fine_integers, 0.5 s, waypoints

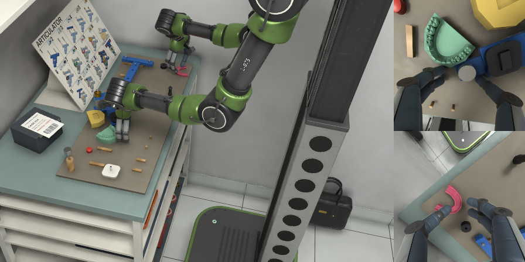R 413 -368 912, -1 0 -100, 52 86 0, 29, tips 0 -23 146, 12 22 147, -12 23 147. L 499 34 889, 1 0 -100, 13 -99 0, 56, tips 0 38 146, 12 -35 147, -12 -35 147. Base. Camera 103 1089 1947, 10 -72 -68, -97 -21 8
41322,-36771,91168,-8423,-30200,5,2869,0,-2337,14553,1152,2222,14696,-1152,2261,14676,49856,3386,88910,31316,2033,77,5618,0,3823,14600,1152,-3486,14676,-1152,-3524,14656,0,0,0

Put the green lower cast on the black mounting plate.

42546,-34858,92945,-7346,-30487,-2,4229,0,-3037,14553,1151,2922,14696,-1152,2878,14677,49659,3331,91052,31322,2032,78,5567,0,3728,14586,1151,-3546,14643,-1151,-3581,14604,3,-8,-4
